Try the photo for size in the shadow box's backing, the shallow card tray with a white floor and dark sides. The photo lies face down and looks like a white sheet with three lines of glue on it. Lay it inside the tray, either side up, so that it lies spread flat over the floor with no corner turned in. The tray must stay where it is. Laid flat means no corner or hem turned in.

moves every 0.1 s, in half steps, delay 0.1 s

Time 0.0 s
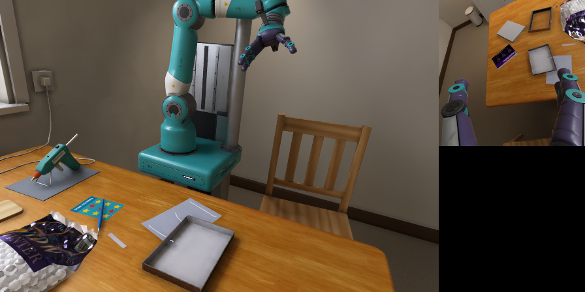C520 R527499414484557419416535542106t500437622i510562623m490562623e472474474

hold
Rt500497499i500503499m500503499
Rt500489494i500512494m500512494
Rt500479486i500522486m500522486
Rt500475481i500526481m500526481
Rt500480483i500520483m500520483
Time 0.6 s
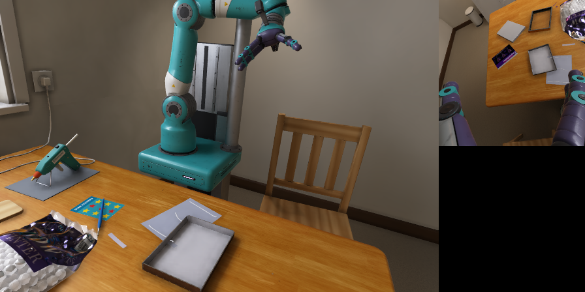C520 R527499414484557419416535542106t500422614i510577615m490577615e472474474

hold
hold
hold
R500502497502500501500i500502497m500502497
R495518484506502505500t500509508i500493505m500493505
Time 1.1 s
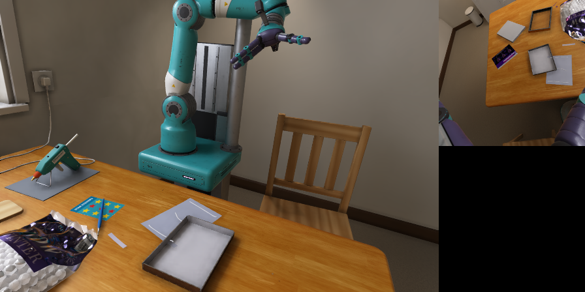C520 R527499414484557419416535542106t500407599i510590604m490590604e472474474

R489540467514502511500t500512511i500490507m500490507
R479566447524504515500
R471586436531506518500i500495502m500495502
R463594433535506516500i500491505m500491505
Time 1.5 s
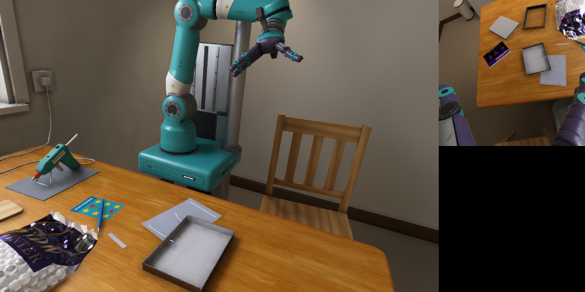C520 R524507408478563426415525546106t500420613i510581612m490581612e475474472

R457596433536506509500t500503502i500489508m500489508
R451596436535508503500t500511507i500488508m500488508
R448596439534510501500t500513509i500489507m500489507
R444596441532510497500t500513508i500494503m500494503
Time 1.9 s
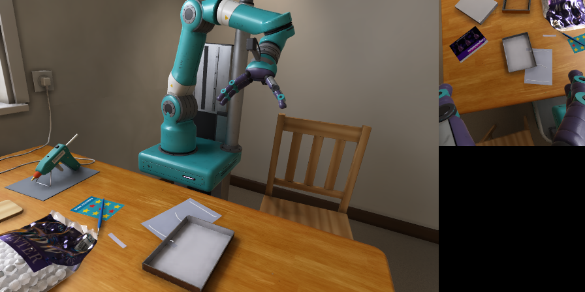C520 R515527394469578445417506555106t500423614i510571619m490571619e481476465

R443594443529512491500t500505503i500496502m500496502
R438592446527514488500t500504502i500498501m500498501
R437594448524514485500t500501500i500498501m500498501
R434594448519514484500t500510503i500491503m500491503
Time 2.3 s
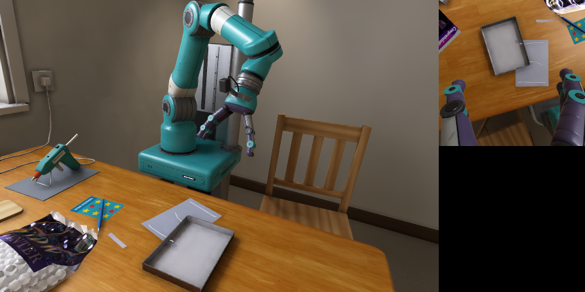C520 R503548383470589467422497562106t500434621i510564622m490564622e483479453

R434594451516516482500t500502501i500498501m500498501
R439590452513516482500i500501500m500501500
R446586455509516484500t500497499i500504499m500504499
R460576460503512490500
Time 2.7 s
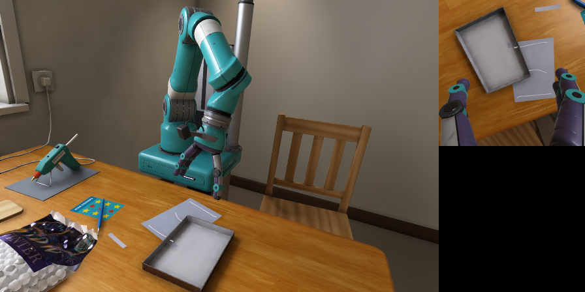C520 R490568372478596482429497570106t500438622i510561624m490561624e481485438

R475562466500508493500t500499500
R490542477
R496528485
hold
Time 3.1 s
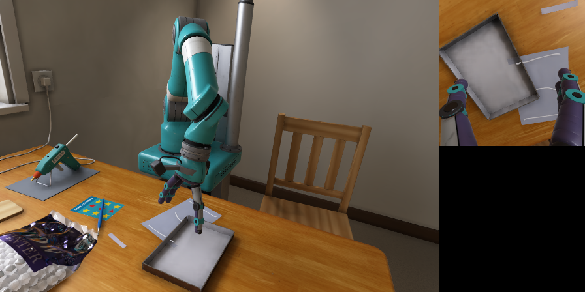C520 R484581366483597485434500575106t500436622i510563623m490563623e479492428

R500504500500500500500
hold
R500500500
hold
R494508501
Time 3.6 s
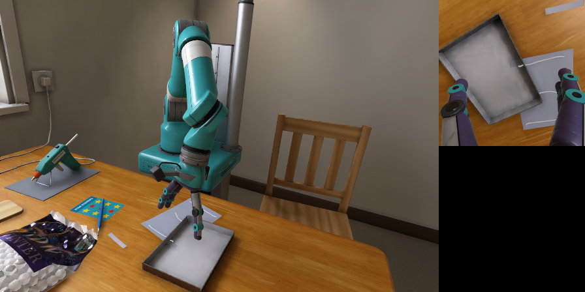C520 R484583365483597485434500575106t500436622i510563623m490563623e479493427

R488518503
R478530506
R474536508
R477540508
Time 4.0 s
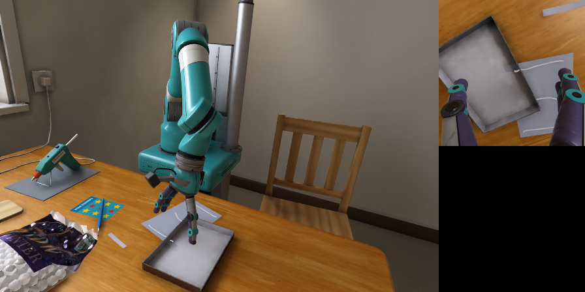C520 R480587366483597485434500575106t500436622i510563623m490563623e478493426

R481540506
R488536503
R493532502
R497526500
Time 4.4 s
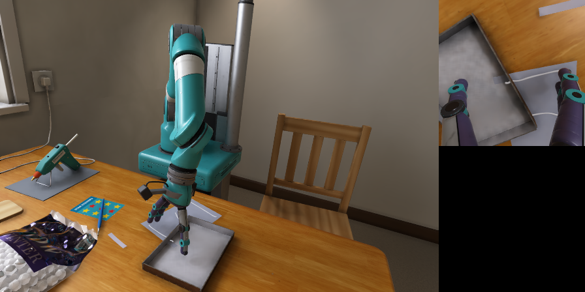C520 R477595367483597485434500575106t500436622i510563623m490563623e477496423

R498520499
R500514500
R499512502
hold
R499512502500500500500m500498501
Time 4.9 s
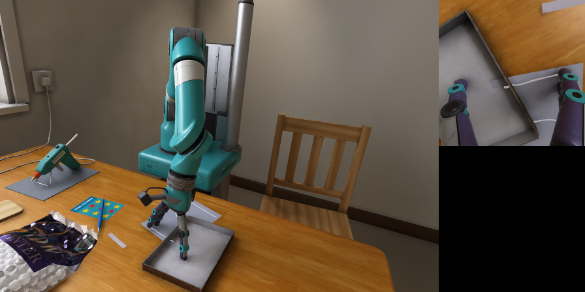C520 R477598367483597485434499575106t500435622i510563623m490564622e477498422

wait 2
R495522504t500497498i500504497m500502498
R491530508t500494496i500506496m500506496
R491530508503502500500t500494496
R494528505t500496497m500506497
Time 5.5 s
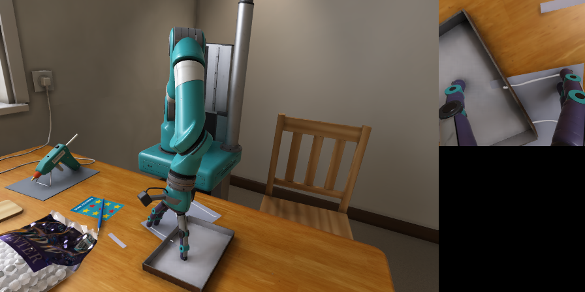C520 R477598367482597485434499575106t500432620i510566621m490565621e477498421

Rm500507497
Rm500508497
R494524505497500498500t500502501
Rt500503502m500507498
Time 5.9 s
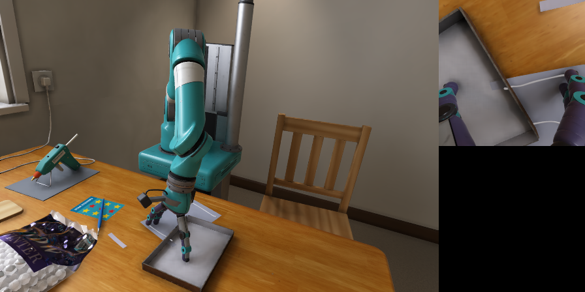C520 R476599367482597487434497575106t500426615i510569619m490567619e477498421

Rt500504503m500507498
R495522504t500506504i500494503m500499501
Rt500518508i500485506m500488505
Rt500527510i500478507m500480507
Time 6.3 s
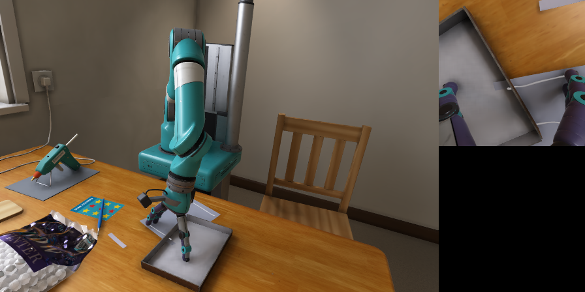C520 R476599367482597487434498575106t500426616i510568620m490570618e477498421

R492524504t500523509i500485505m500483507
R490530507500502500500t500510505i500499500m500494503
R490534507t500497498i500512494m500505498
Rt500493496i500516492m500508496
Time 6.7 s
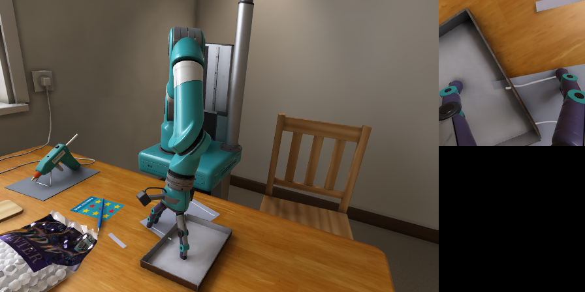C520 R476599368482597486434499575106t500431618i510560623m490567619e477498422

Rt500494496i500516491m500509495
Ri500507496m500509496
Rt500497498m500509496
Rt500503502i500495503m500502500
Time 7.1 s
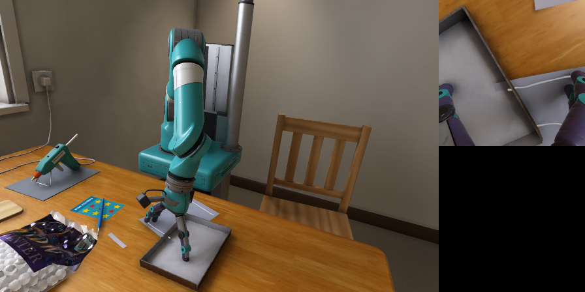C520 R476600368481597487434497575106t500421612i510575615m490572616e477498421

Rt500511507i500489506m500494504
Rt500519510i500484507m500487507
Rt500520511i500486506m500486508
Rt500517510i500489505m500488507
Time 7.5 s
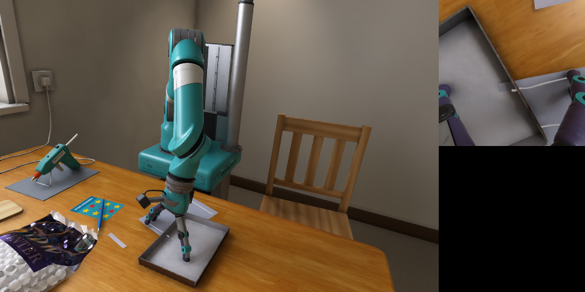C520 R475600369482597487434498575106t500420612i510570618m490575614e477498421

Rt500515508i500491504m500489506
Rt500514507i500492503m500490505
Rt500511507i500494503m500492505
Rt500510506i500495502m500493504
R494520501498500499500t500515508i500491504m500489506
R494510501495498496500t500524511i500483506m500482508
R496498499495498494500t500526512i500481507m500480509
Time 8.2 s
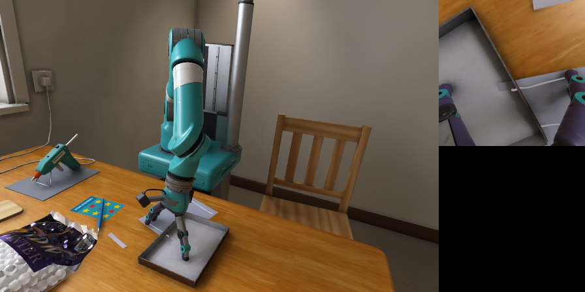C520 R475600369482597486434498575106t500422613i510568619m490574615e477498421

R497492498t500525510
R504492491500498500500t500496499i500510496m500501501
R520492480499492504500t500489496i500517493m500506499
R520494480499490504500t500486494i500515494m500509497
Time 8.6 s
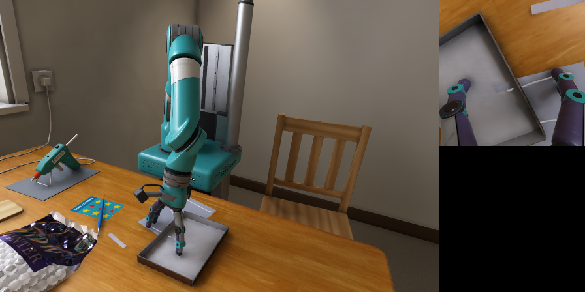C520 R475598368484597484434501575106t500440622i510557624m490563621e476496423

R510496490t500495497i500505497m500503498
Rt500500499
R500500500
hold
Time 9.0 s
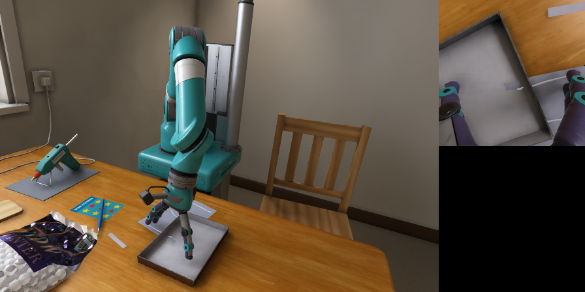C520 R478597366483597483430500572106t500428617i510571618m490571618e478497422

R508498493500496500500
R521498478499488502500
R528498473499486504500
R522500477498488503500
R514502488499492502500
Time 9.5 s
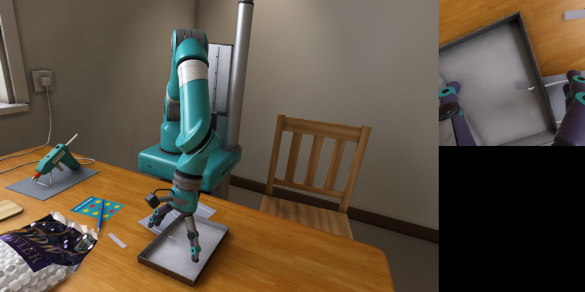C520 R481596362483597482426499567106t500429617i510571618m490571618e479499421

R506502495
hold
hold
hold
R501500506498488499500t500503502i500497502m500497502
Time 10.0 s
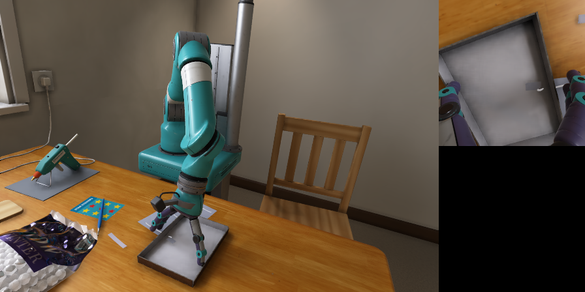C520 R483596360482597481424499565106t500429617i510571618m490571618e481500420

R504498511497476500500
R506496512499474502500t500503502i500497502m500497502
R506498512499476502500i500499500m500499500
R502504507t500509504i500493503m500493503
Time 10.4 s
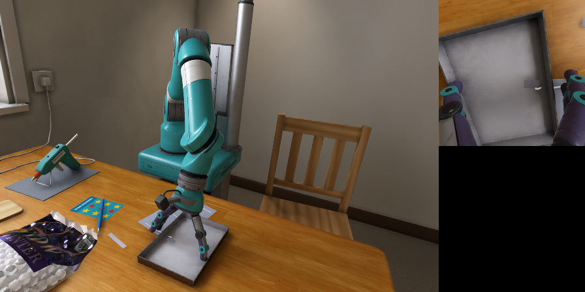C520 R484596362485596478416499554106t500431619i510568620m490568620e480498422

R500508503498494499500t500502501i500499501m500499501
R500510500t500509503i500493503m500493503
R500510500t500498500i500499501m500499501
R500510500t500496499i500502500m500502500
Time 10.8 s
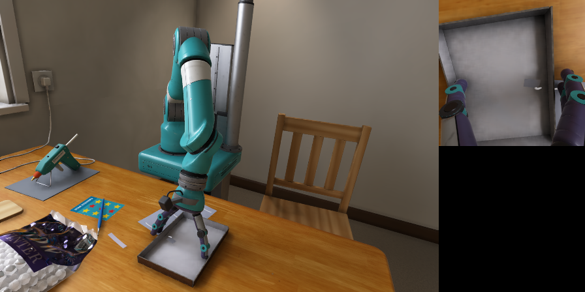C520 R484597363487596476412500548106t500437622i510565622m490565622e480497423

R500512500498500499500t500494498
Rt500496498i500502499m500502499
hold
hold
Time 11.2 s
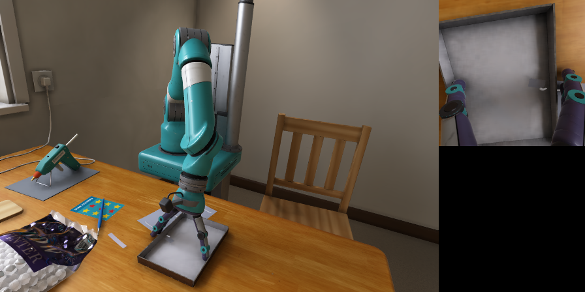C520 R485598363486596475412500548106t500433621i510566621m490568620e480498422

R497508500500500497500t500499499
Rt500499499m500498501
Rm500497502
Rt500495497i500504498m500501500
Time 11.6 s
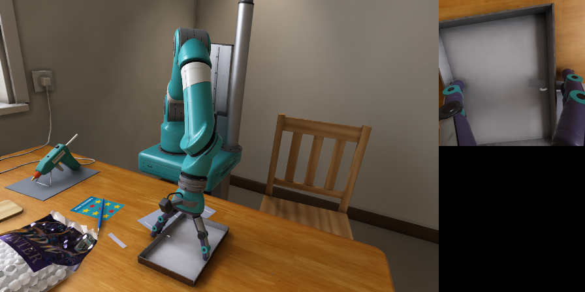C520 R484598363486596476412500548106t500432619i510566621m490568620e480498422

R494514501t500492494i500507496m500505497
R490518503500502497500t500492494m500505496
Rt500492494m500504496
Rm500504498
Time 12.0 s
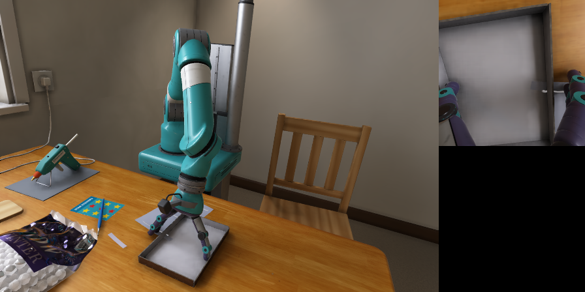C520 R484599363486596476413499549106t500427616i510572618m490571617e480498422

Rm500504498
R497512500m500505498
R498514499t500489492i500506495m500511493
R505520496t500488491m500513492
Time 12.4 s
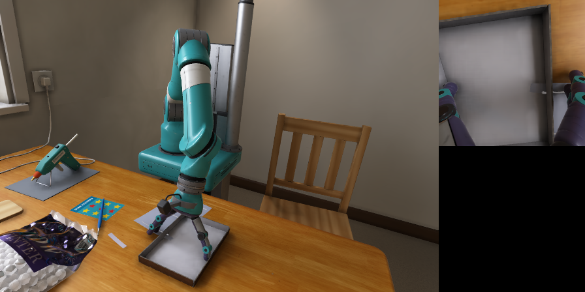C520 R483599363486596477413499549106t500426614i510573617m490572617e480498422

R512524491498502499500t500488491m500512492
R510524493m500512492
Rt500487491m500512491
R501520496
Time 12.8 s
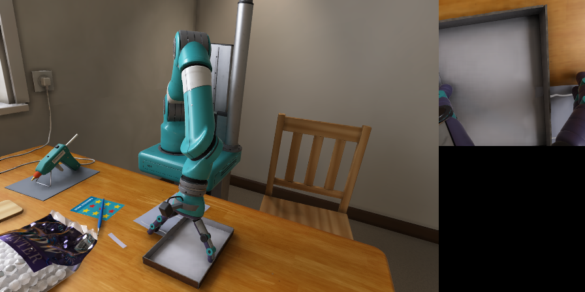C520 R485600362486596476413499549106t500421611i510579613m490580612e481499421

Rt500493496i500500501m500505497
R502518497t500500501i500497502m500499501
R501520496t500501502i500496503m500498502
R503524492500504500500t500499499i500499501m500500501
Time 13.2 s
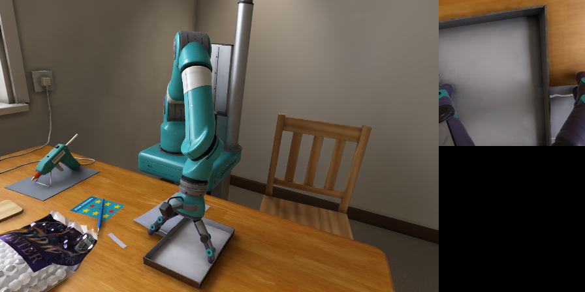C520 R485600362486596476413500549106t500422613i510578614m490580612e481500421

R505528486502506501500t500494495i500506496m500504498
Rt500491492i500510493m500506496
R503528490t500490492m500506496
Rt500488491i500505496m500506496
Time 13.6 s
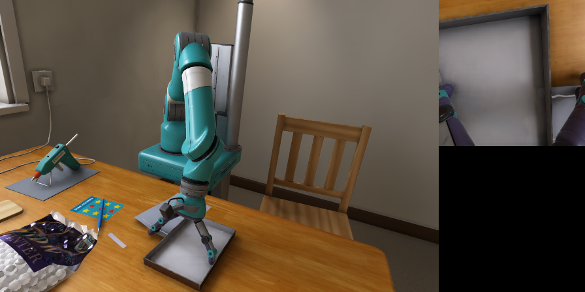C520 R486601362487596476413501550106t500423612i510583610m490582610e481500420

Rt500486489m500507495
Rt500484487m500507494
Rt500483485m500508493
Rt500482484m500508493
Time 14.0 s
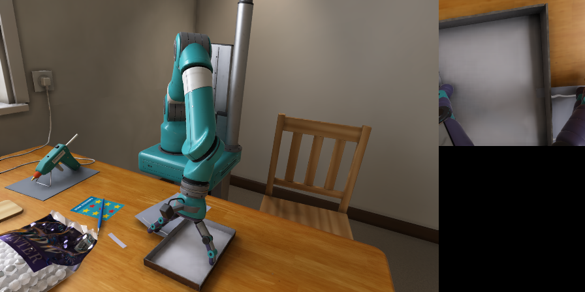C520 R486601361486596476414500550106t500422612i510586608m490583610e481501420

Rt500481483m500509492
Rt500480481m500510491
Rt500485484
Rt500485484
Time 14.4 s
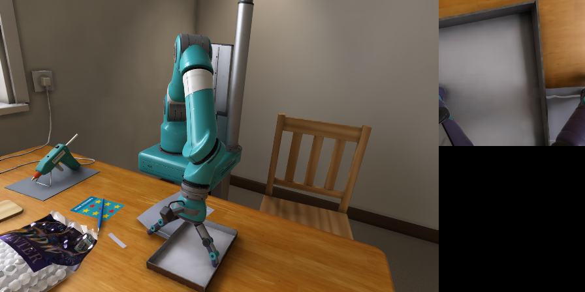C520 R485602361485596477414499551106t500415607i510586608m490587607e482501419

hold
Rt500486484
Rm500507493
Rt500484480i500503497m500509490
Rt500482474i500507493m500513484
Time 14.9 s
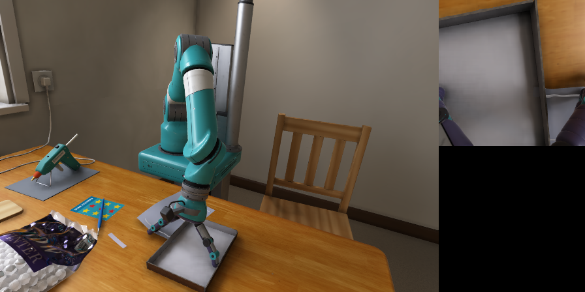C520 R486602361485596477414499551106t500415607i510586608m490587608e482501419

R500522497t500481474m500514483
Rt500481475m500514482
Rm500513482
Rm500510486
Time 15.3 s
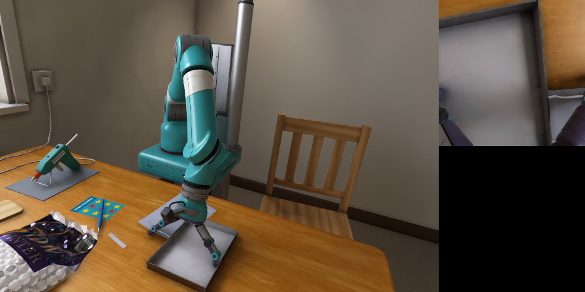C520 R486602361486596476414501551106t500416605i510587607m490594600e482502419

Rt500482476m500501499
Ri500506494m500500501
Rt500481477i500507493
Rm500500501
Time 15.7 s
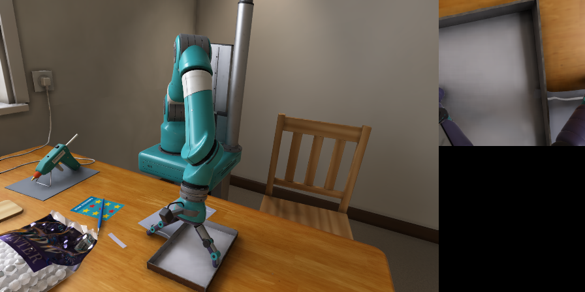C520 R486603361487596475414502551106t500415605i510591604m490594600e481501419

Ri500502498
Rt500483477i500500499m500499501
Rt500483478i500500501
hold
Rm500498502
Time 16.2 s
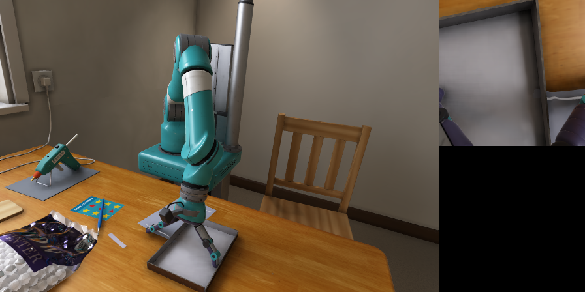C520 R486603361487596475414502551106t500415605i510592602m490594600e481501419

Rt500483478m500498502
Rm500498502
Rm500498503
Rt500483479
hold
Rm500497503
Rt500484479
Rm500497503
Rt500484480
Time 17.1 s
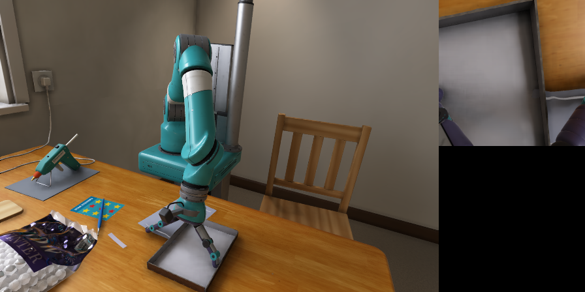C520 R486602361487596476414501551106t500414605i510593601m490593601e481502419

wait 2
Rt500485480
hold
Rt500485481
Rm500498502
hold
Rt500485481
hold
R497514500t500485482
R492510504
R487504508
R487498508m500499501
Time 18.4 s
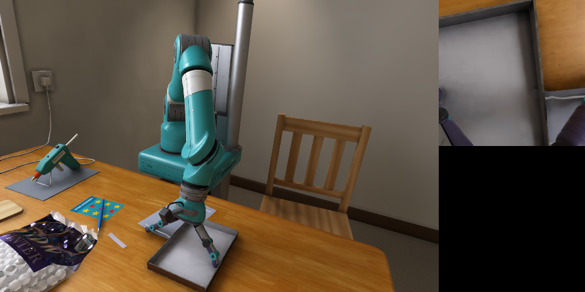C520 R485602361486596476414500551106t500413605i510593601m490592602e481501419

R489490504
R493480502t500486483m500501499
R500472500t500489489m500502498
R504470498t500492493m500502498
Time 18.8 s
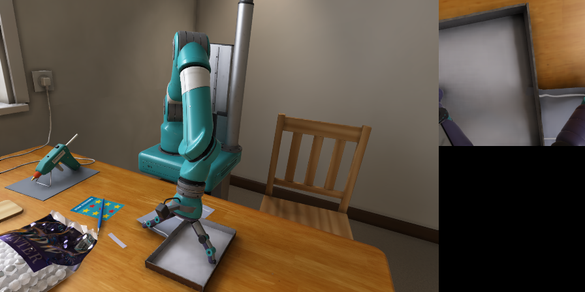C520 R483600362485596477414499551106t500414605i510593601m490591604e480499421

R507476498t500494495
R504486498
hold
hold
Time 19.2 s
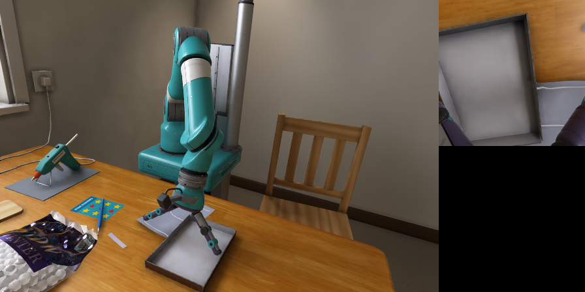C520 R484595362485596477414499551106t500407600i510593601m490593602e480497423

hold
R501500498500502500500t500507506i500493506m500494506
R504498495t500512511i500487510m500488510
R506498495499504502500i500487509m500488509
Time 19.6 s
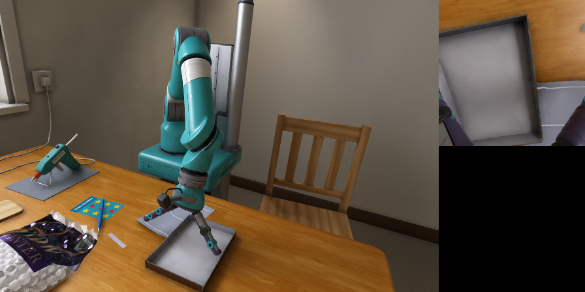C520 R484595362485596477415499552106t500412605i510588606m490590605e480497423

R508496496496506502500i500487509m500488508
R509494494496506502500i500488509m500489508
R509494494498506503500i500493505m500489507
R509496494498506503500t500505503i500494504m500494504
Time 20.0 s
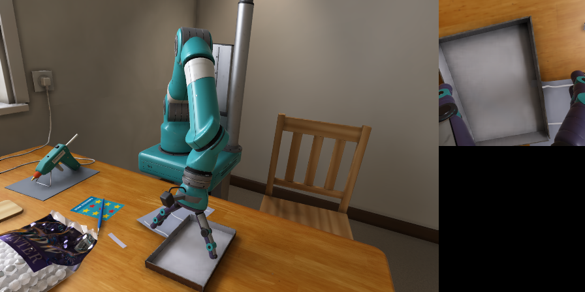C520 R486594360483595475416499555106t500420612i510573617m490575616e481497423

R509496494498506503500m500495503
R508496496497506500500t500503501i500499500m500499500
R505496496t500506503i500493503m500493503
R505496496499502502500t500503503i500499501m500499501
